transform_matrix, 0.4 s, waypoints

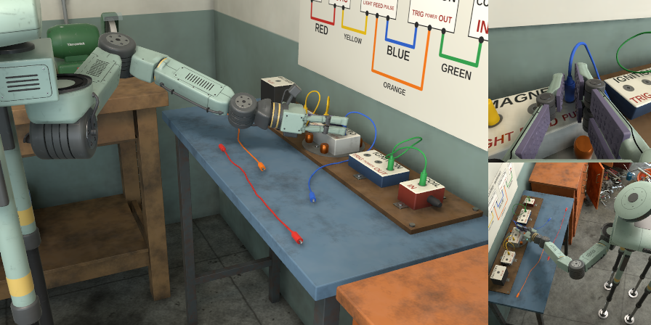R 875 32 85, 93 -34 -14, -34 -94 0, 12. Base. Camera 235 -1085 542, 30 86 -41, 94 -33 -1
matrix: 0.134 -0.344 0.929 0.875 -0.050 -0.939 -0.340 0.032 0.990 -0.001 -0.143 0.085; gripper: 0.012
base: 0.000 0.000 0.000

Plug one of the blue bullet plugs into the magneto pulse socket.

matrix: 0.148 -0.351 0.925 0.875 -0.053 -0.936 -0.347 0.032 0.988 0.002 -0.157 0.082; gripper: 0.000
